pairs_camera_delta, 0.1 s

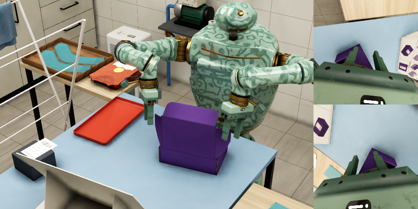R -29 53 1762, 1 96 29, -22 -28 93, 46. L 256 107 1664, -16 93 33, -81 7 -58, 46. Base. Camera 1186, -2 -84 -54

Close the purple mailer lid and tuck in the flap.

R: position x=+36 y=+5 z=-10 rotation rx=+0.4 ry=-0.3 rz=-0.1 | L: position x=-33 y=-8 z=+13 rotation rx=-0.1 ry=+0.0 rz=+0.0 | base forward=+0 left=+0 turn_left=+0.0
